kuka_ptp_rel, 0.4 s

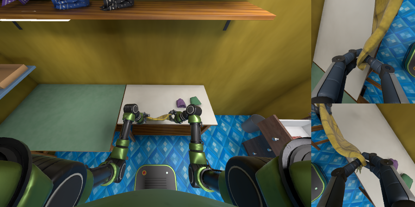R joints 3 -1 108 38 -109 17, 529 -124 198, 59 39 -70, 79 -46 41, 0, tips 0 -7 146, 12 5 147, -12 5 147. L joints -8 3 100 23 -109 17, 530 89 147, 51 -26 -82, -86 -23 -46, 0, tips 0 6 146, 12 -6 148, -12 -7 148. Torso joints 732. Base. Head 0 54. Camera 106 0 948, 58 0 -81, 0 -100 0

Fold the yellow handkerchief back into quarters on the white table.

R: PTP_REL {A1 1.25, A2 -1.14, A3 -2.44, A4 -2.00, A5 1.21, A6 -8.75}
L: PTP_REL {A1 -2.61, A2 -0.52, A3 0.89, A4 -4.94, A5 -0.58, A6 0.47}
